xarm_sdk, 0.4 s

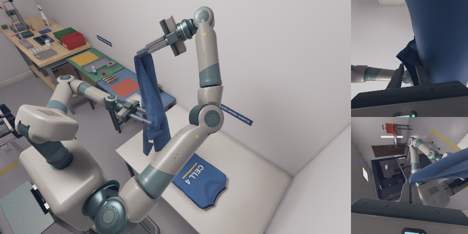R 484 62 902, -64 63 -43, 8 -51 -86, 3. L 457 13 570, 23 -97 0, 97 23 0, 38. Base. Camera 69 -485 1276, 50 45 -74, 66 -75 0
right.set_servo_cartesian([484.4, 62.4, 901.7, -116.7, 16.0, 37.5])
right.set_gripper_position(19)
left.set_servo_cartesian([457.2, 12.7, 569.8, 98.5, 89.9, 21.9])
left.set_gripper_position(256)
base.move(0.0, 0.0, 0.0)

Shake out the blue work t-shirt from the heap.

right.set_servo_cartesian([484.3, 62.6, 902.0, -116.7, 15.9, 37.5])
right.set_gripper_position(0)
